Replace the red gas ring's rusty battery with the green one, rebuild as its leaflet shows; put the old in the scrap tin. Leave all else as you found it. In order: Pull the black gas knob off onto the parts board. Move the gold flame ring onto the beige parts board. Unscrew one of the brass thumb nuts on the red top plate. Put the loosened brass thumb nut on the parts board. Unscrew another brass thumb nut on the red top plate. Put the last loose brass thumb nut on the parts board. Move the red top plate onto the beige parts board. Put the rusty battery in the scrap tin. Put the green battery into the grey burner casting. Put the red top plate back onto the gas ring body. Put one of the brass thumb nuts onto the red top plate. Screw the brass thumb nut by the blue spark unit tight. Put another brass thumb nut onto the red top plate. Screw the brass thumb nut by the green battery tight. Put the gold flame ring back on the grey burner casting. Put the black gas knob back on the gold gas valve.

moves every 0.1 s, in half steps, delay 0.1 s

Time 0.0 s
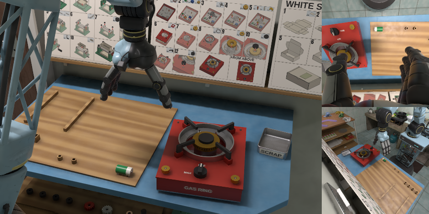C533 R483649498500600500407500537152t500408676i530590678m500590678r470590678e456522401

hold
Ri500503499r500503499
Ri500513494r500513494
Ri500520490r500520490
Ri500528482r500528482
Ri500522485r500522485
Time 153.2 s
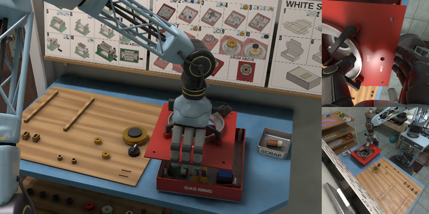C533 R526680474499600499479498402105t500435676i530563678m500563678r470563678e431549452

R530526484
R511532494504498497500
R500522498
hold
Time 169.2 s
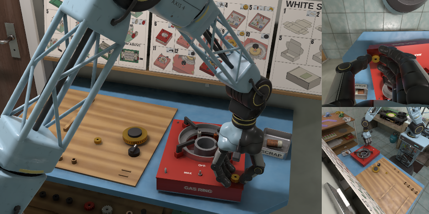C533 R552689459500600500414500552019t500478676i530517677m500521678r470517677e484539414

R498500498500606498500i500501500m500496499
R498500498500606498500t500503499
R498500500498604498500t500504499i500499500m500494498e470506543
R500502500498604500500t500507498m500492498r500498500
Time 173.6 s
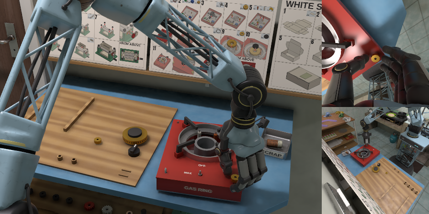C533 R552689459500600500564500424033t500470676i530527678m500527678r470527678e457553451

R500500500500398502500e529472460
R500500498500398502500
R498500498502398502500
R500500498502398502500e526478458
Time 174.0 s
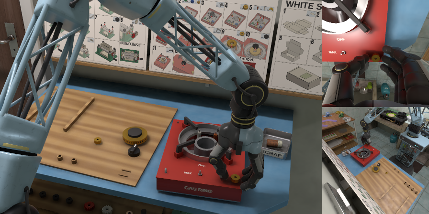C533 R552689459500600499600500494033t500470676i530527678m500527678r470527678e465546440

R502498500502398500500
R500500502500398500500
R500500500500398500500
R502500498500398502500
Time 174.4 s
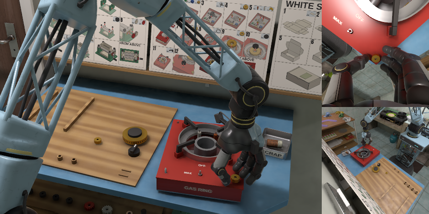C533 R552689459500600500584500555033t500470676i530527678m500527678r470527678e469543434

R500498500500398502500
R500500500500398502500e525488464
R500500500502396500500
R500500500502394500500
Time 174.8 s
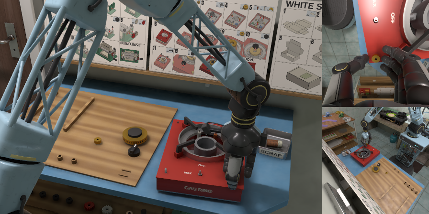C533 R552689459500600500526500596033t500470676i530527678m500527678r470527678e475541426

R502500498500394502500
R502500500500394502500e526496466
R502500502502394502500
R500500500502392500500
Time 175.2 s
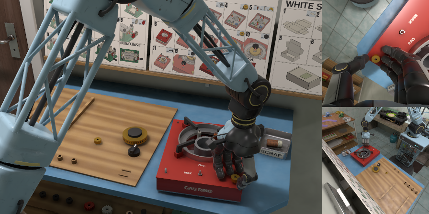C533 R552689459500600500453500588033t500470676i530527678m500527678r470527678e481539419

R500500500500392500500
R500500500500394500500
R500500502500394502500t500502500i500498500m500499500r500499500
R500500500502394502500t500506500i500495500m500496500r500496500e526500466
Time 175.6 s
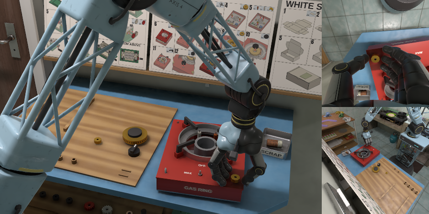C533 R552689459500600500405500532033t500470676i530527678m500527678r470527678e486538411

R500500502502394502500i500495500
R498498500502424500500t500506500i500495500m500496500r500496500
R500500500500464500500t500505500i500495500m500496500r500496500
R500500500m500496500r500496500
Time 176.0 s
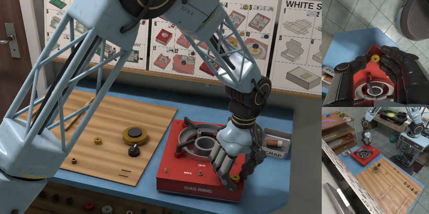C533 R552689459500600500407500464025t500476676i530522678m500524678r470523678e491539405

R498500500500502500500t500502499i500499500m500501500r500501500
R498500500500532500500t500505498i500499499m500499499r500499499
R498500500500572500500t500510497i500497499m500497499r500498499
R500500500500600500500t500512495i500496498m500495498r500495498
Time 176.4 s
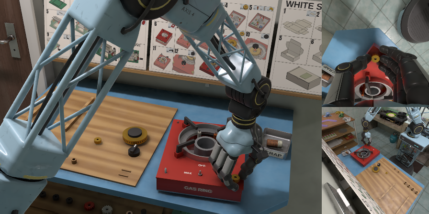C533 R552689459500600500405500468022t500477676i530519678m500522678r470521678e491539405

R499500496500608500500t500511496r500496499
R497500496498608500500t500511496i500496499m500494499r500497500
R495500497498608500500i500498500r500498500
R496500499498608498500e466502543
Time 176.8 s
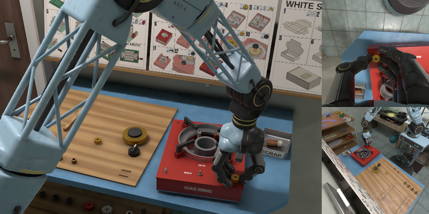C533 R553689459500600501407500538019t500480675i530515676m500522677r470517676e486539411

R496500499498610498500
R494500499498610500500i500499500m500492498
R494500499500608500500t500509497m500493498
R496500501500608500500t500507497i500501500
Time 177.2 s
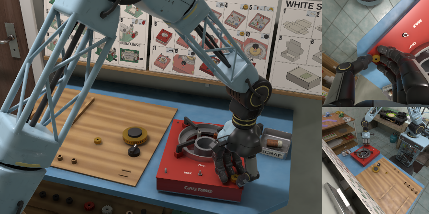C533 R553689459500600500459500591018t500480675i530514676m500522678r470516676e480539419

R496500501498608500500t500506498m500495498r500501500e466510547
R496500503498606500500t500505499
R496500503498604498500m500494498
R496500503498604498500t500507497
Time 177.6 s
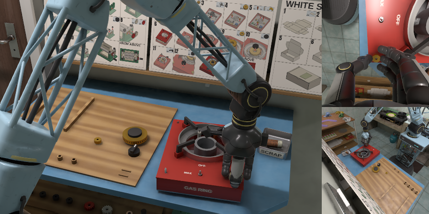C533 R552689459500600500541500591019t500480676i530515676m500522678r470517676e473541429

R498500502500604500500
R498500502500604500500t500507497
R500500502500602500500i500499500m500493498r500499500e468520545
R500500502498602498500t500509497m500492498
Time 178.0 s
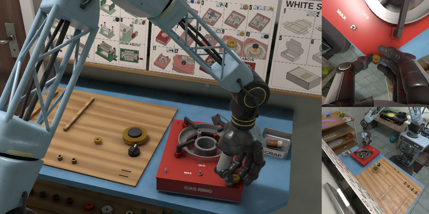C533 R552689458500600500587500549019t500481675i530515676m500523678r470517676e469543434

R500500502498604498500i500498500r500498500
R500500502500604498500r500499500
R502500502500604500500t500508497
R502500500500602500500t500505498i500501500m500494498r500501500
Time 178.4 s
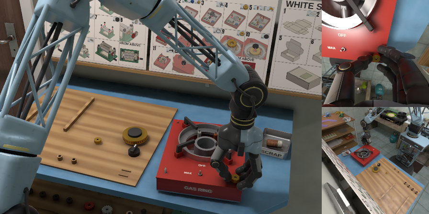C533 R551689459500600500598500479018t500481675i530513676m500523678r470515676e462548444

R502500500498602500500t500503499i500502501m500495499r500502501e472534548
R502500500498602498500t500502499i500503501m500496499r500503501
R502500500500602498500t500503499m500495499
R502500498500600498500
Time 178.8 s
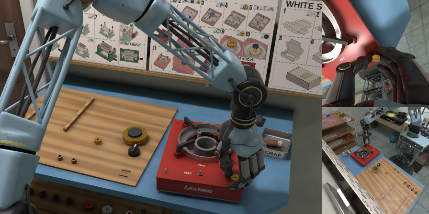C533 R552689459500600500559500419019t500480676i530515677m500522678r470517677e457554453

R502500498500598500500t500504499e476540542
R502500498498598500500t500506498r500499500
R502500498500598500500t500507498i500499500
R502500498500598500500
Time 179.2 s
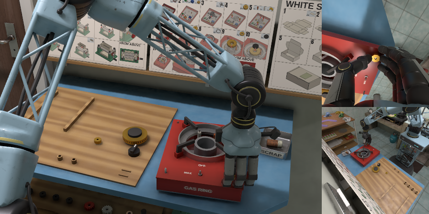C533 R552689459500600500493500400019t500479676i530516677m500521678r470518677e452562461

R501502496500596500500e481544537
R501502496498572500500t500503499i500501500m500498499
R499500496498534500500t500499500i500501500m500500499
Rm500501500r500501500
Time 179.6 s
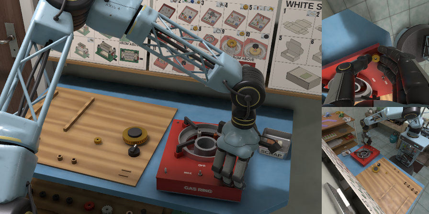C533 R552689460500600500436500423019t500479676i530515677m500522678r470517677e448570467

Rt500499500i500502500m500501500r500502500
R500502498m500502500r500503500
R500502498500500500500t500499499i500503500m500502500r500503500
Rt500495499i500506500m500506500r500506500
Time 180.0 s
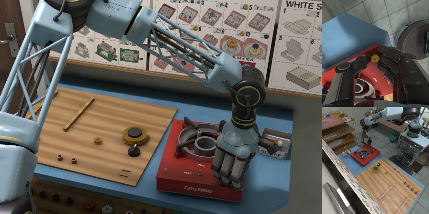C533 R552689459500600500433500426023t500477676i530517677m500523678r470519677e448570468

R500500500t500493499i500509500r500507500
R500500500500480500500t500493500i500508501r500506501
R500498500500444500500t500497500m500501500
R500498500500416500500m500499500
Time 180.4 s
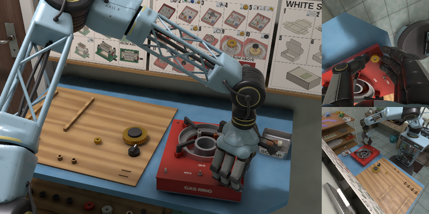C533 R552689459500600500436500423034t500471676i530525677m500528678r470525677e449570467

R500498500500404500500t500501500e517460465
R498498500500402502500
R498498500500402502500e521462465
R500496500502402500500
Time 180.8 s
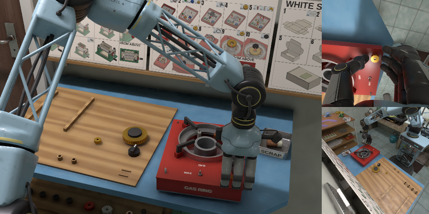C533 R552689459500600500494500400034t500470676i530526678m500527678r470526678e452562460

R498498500502402500500
R498498500500400500500e523466460
R500498500500398500500
R500500500500398502500
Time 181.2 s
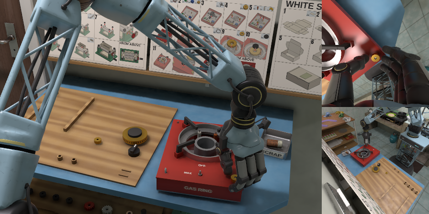C533 R552689459500600500567500426033t500471676i530526678m500527678r470526678e458552450

R500498498500398502500e528472458
R502498498500398502500
R498500500502398500500
R500500498502398500500
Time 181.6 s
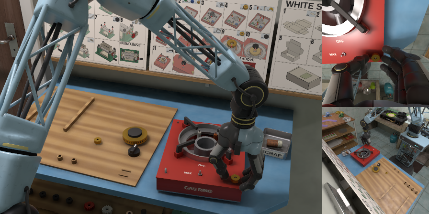C533 R552689459500600500599500489033t500471676i530527678m500527678r470526678e464547441

R500500498500398502500e527480460
R500500500500398502500
R500500502500398502500
R502498498502398500500
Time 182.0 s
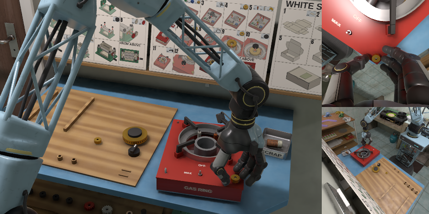C533 R552689459500600500582500557033t500471676i530527678m500527678r470526678e470543433

R502498500502398500500e525486464
R500500500500398502500
R500502500500396500500
R500500500500394500500
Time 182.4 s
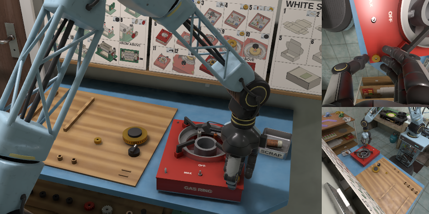C533 R552689459500600500532500595033t500471676i530527678m500527678r470526678e474541428

R500498498502394502500
R500500502500394502500
R502502500500394500500e526496466
R500500500502392500500
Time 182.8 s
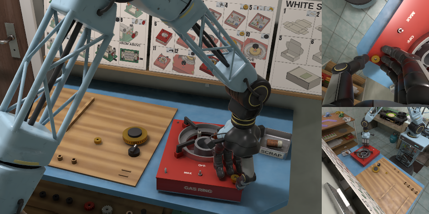C533 R552689459500600500450500587033t500471676i530527678m500527678r470526678e481539418

R500498500502392502500
R502498500500394502500
R500500502500394500500i500499500r500499500e524500468
R498500502502394500500t500503500i500496500m500497500r500496500
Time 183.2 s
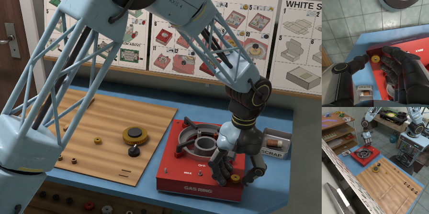C533 R552689459500600500407500537033t500471676i530527678m500527678r470526678e486538412

R500500500502392502500t500504500i500495500m500496500r500495500
R502500500500412502500t500504500i500495500m500496500r500495500
R500500500500452500500t500504500i500495500m500496500r500495500
Rt500504500m500496500
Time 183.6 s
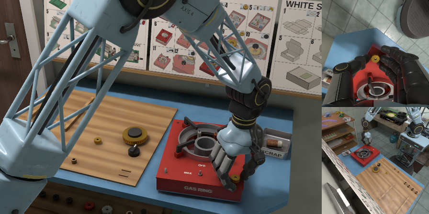C533 R552689459500600500406500467027t500474676i530522678m500524678r470522678e491539405

R498500500t500504500m500496500
R500500500500520500500t500502500m500499500
R500500500500560500500t500506498i500497499m500498499r500497499
R500500500500594500500t500510496i500495498m500495498r500495498e473498536
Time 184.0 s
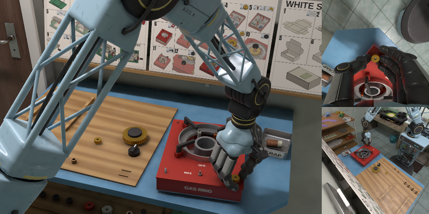C533 R552689459500600500406500465022t500476676i530519678m500522678r470519678e491539405

R500500498500606500500
R498500498498608500500t500510497i500495499m500494499r500495499
R498500498498608500500t500509497m500493498
R498500500498608500500
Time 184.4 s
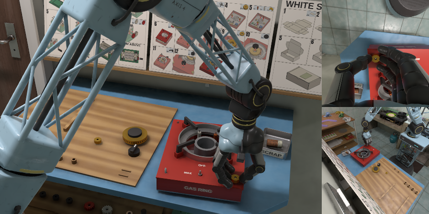C533 R552689459500600500406500533019t500479675i530514676m500521678r470514676e486538411

R496500499500608498500m500492498
R496500499500606498500t500507498
R498500500498606498500t500506498m500493498e468506543
R498500500498608500500i500501500m500494498r500501500
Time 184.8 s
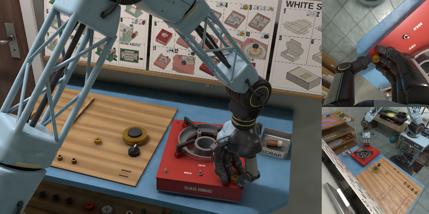C533 R552689459500600501455500589018t500480675i530512676m500521678r470512676e481539418

R498500500498608500500t500503499i500502501m500495499r500502501
R498500500500604500500
R498502500500602500500m500494499e470512545
R498500500498602500500t500503499
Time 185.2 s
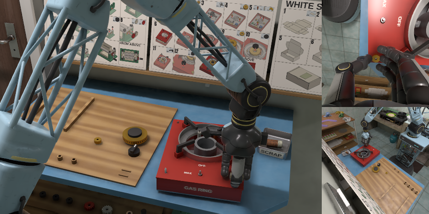C533 R552689459500600500528500596019t500479675i530513677m500522678r470513677e475541426

R498500500498602498500t500502500i500501500m500496499r500501500
R500502500498602498500t500501500
R500502500500604498500i500502500r500502500
R500502500500604500500t500501500m500496499
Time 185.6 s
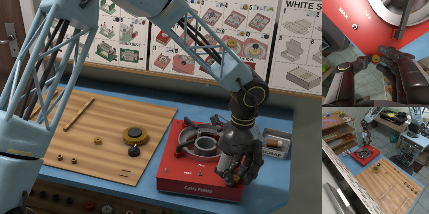C533 R552689459500600500584500554020t500479675i530514677m500522679r470514677e469543435

R500500500500602500500t500501500
R500500500498602500500m500495498e468528547
R500502500498602500500t500503499i500499500m500494498r500499500
R498502500500602498500
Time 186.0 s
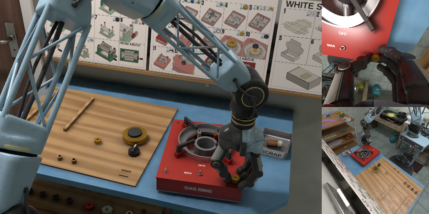C533 R552689459500600500599500484020t500478676i530516677m500522678r470516677e463548443

R500500500500602498500
R500500500500602500500e470536549
R500502500498602500500m500495499
R500502500498600500500m500496499
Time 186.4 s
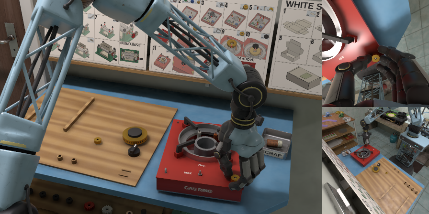C533 R552689459500600500563500423020t500478676i530515677m500521678r470515677e457554452

R500500500498598498500t500502499r500501500
R502500498500598498500
R500500498500598498500i500501500
R502502498500598500500t500504499i500500501m500495498e481544537
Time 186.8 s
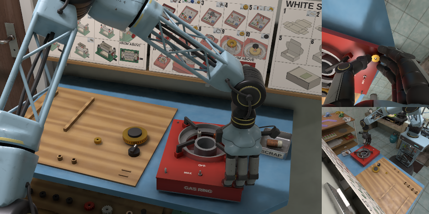C533 R552689459500600500490500401020t500477676i530515677m500521678r470515677e451563462

R502502500500596500500t500507498i500499500m500495498r500498500
R502502500500582500500t500504499m500497499r500499500
R500500498500546500500t500501500i500500499m500499500
Rt500498500i500501500m500501500r500502500
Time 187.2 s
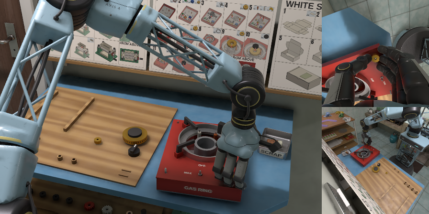C533 R552689459500600500438500422020t500478676i530514678m500521678r470514677e449569467

Ri500502500
Rt500498500i500502500m500501500r500503500
Ri500503500m500502500
Rt500495500i500505500m500505500r500505500
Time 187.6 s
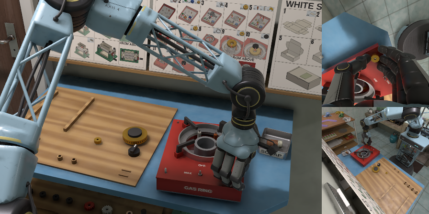C533 R552689459500600500433500426023t500475676i530516677m500522678r470516677e448570467

Rt500493499i500510500m500506500r500509500
R500500500500484500500t500495500i500509501m500504500r500509501
R500498500500448500500t500498500e506482487
R500498500500418500500t500501500
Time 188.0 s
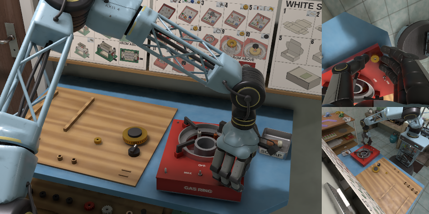C533 R552689459500600500439500421034t500470676i530525678m500527678r470525678e449568466

R500498500500406500500t500501500
R500498500500404500500i500501500
R500498500500402500500e521462465
R498498502500402502500
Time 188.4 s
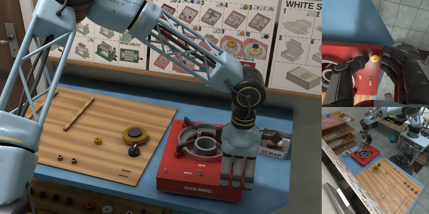C533 R552689459500600500492500400034t500470676i530526678m500527678r470527678e452562461

R498498500500402502500
R500498500502402500500e522464458
R500498498502402500500
R498498500500400502500
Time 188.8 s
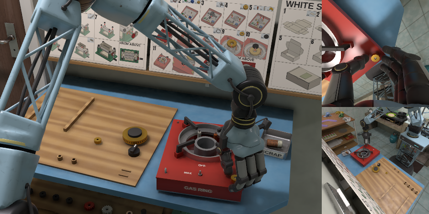C533 R552689459500600500558500418033t500470676i530527678m500527678r470527678e457555453

R500498500500398502500
R500500500500398500500
R500500500500398500500e525476460
R500498498500398502500
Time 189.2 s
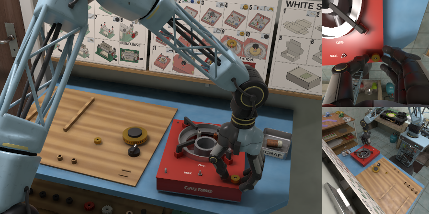C533 R552689459500600500597500476033t500471676i530527678m500527678r470527678e462548444

R500500498502398502500
R500500498502398502500e527480460
R500500500500398500500
R500500502500398500500
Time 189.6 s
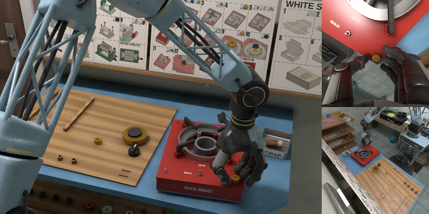C533 R552689459500600500589500547033t500471676i530527678m500527678r470527678e468544436

R502500500500398500500
R502498498500398502500
R500500500500398502500
R500500500502396502500
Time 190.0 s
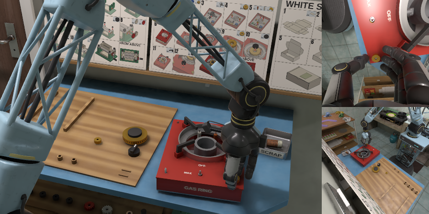C533 R552689459500600500535500594033t500471676i530527678m500527678r470527678e474541428

R500500500502394502500e525490464
R500500500502392500500
R500500502500392500500
R502500500500394500500
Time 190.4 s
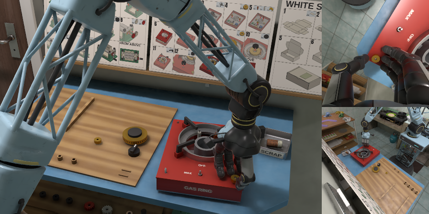C533 R552689459500600500462500593033t500471676i530527678m500527678r470527678e479539420

R502498500500394502500
R500500500500394502500
R500500500502394502500e526498466
R500500500502392500500t500503500i500497500m500497500r500497500
